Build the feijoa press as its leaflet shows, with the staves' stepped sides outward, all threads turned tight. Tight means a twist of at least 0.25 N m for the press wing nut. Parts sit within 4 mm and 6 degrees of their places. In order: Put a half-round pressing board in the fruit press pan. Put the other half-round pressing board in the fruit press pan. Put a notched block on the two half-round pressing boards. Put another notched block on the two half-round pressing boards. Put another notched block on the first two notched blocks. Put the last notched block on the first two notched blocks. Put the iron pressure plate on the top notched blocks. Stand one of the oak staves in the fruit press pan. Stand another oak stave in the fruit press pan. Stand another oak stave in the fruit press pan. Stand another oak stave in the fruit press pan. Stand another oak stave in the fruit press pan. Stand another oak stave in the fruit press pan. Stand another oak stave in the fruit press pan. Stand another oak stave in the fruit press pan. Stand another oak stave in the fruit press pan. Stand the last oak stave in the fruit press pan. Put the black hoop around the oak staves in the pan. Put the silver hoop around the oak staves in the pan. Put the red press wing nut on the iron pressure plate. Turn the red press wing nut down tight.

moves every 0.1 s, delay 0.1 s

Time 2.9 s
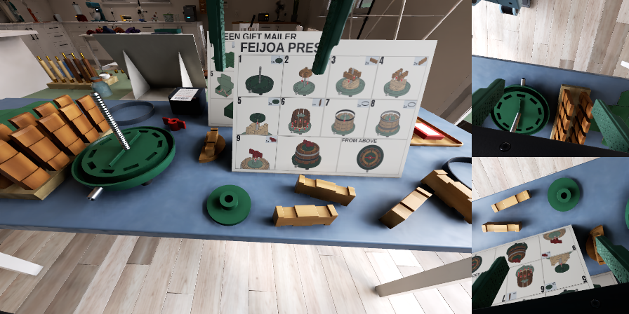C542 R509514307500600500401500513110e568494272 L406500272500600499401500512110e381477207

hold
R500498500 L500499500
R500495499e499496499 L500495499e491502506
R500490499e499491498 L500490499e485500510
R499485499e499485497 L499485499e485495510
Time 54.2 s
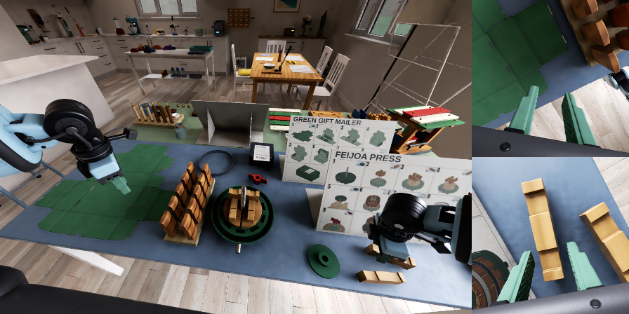C542 R613642293524596489459500409042e637549244 L418595321500600500565500424031e362540267

hold
hold
R500500500500500500467
hold
hold
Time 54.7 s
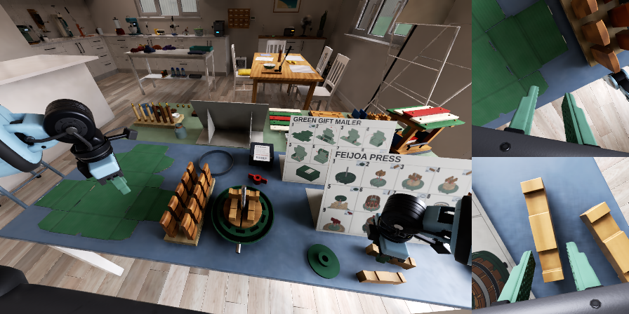C542 R613642293524596489459500409022e637549244 L418595321500600500565500424031e362540267

hold
hold
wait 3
R500491500
R498480500500498500500
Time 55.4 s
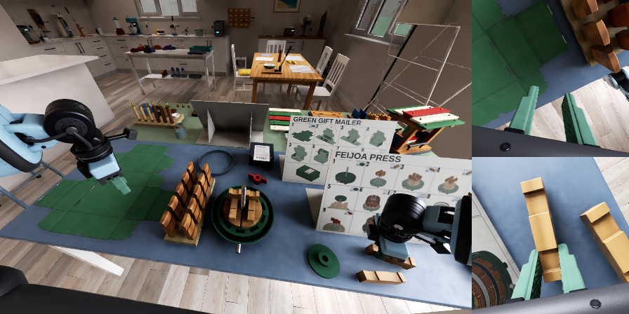C542 R613642293524596489459500409021e638549244 L418595321500600500565500424031e362540267

R491465498500492500500e504486491
R482457495499484500500e504485490
R468460494499471500500e501485497
R455470493500459500500
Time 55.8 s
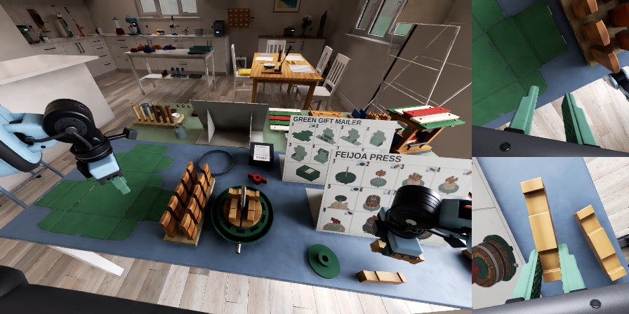C542 R608626292525597494476500403021e639543240 L418595321500600500565500424031e362540267

R447482493500452500500
R445489496500451500500
R444494498499450500500e487493529
R443494501500449500500e484490532
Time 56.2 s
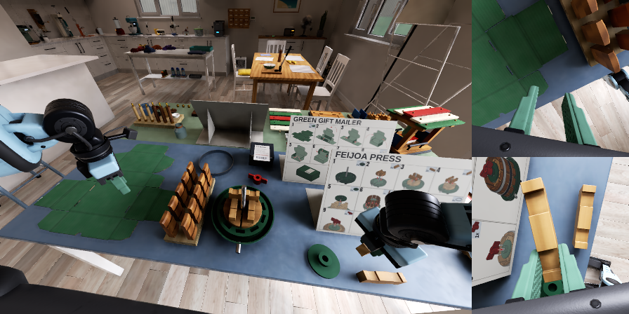C542 R582619289522597513553500415021e635540249 L418594321500600500565500424031e362540267

R444494503500449500500e479489534
R444495504500449500500e478491533
R445495507500449500500e475492532
R445494509500449500500e475490530
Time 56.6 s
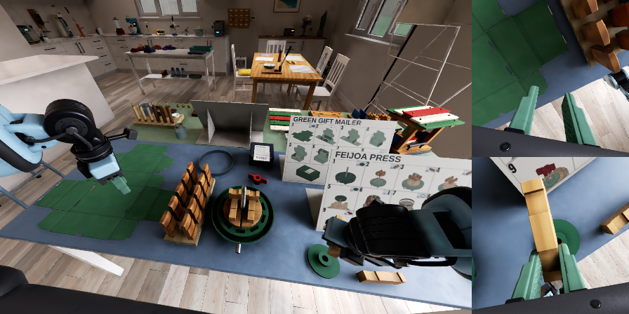C542 R561617290509597524594500467021e625536264 L418595321500600500565500424031e362540267

R445494512499449500500e473489529
R446494514499449500500e471489527
R447494517500449501500e471489524
R448494519500450501500e469489523
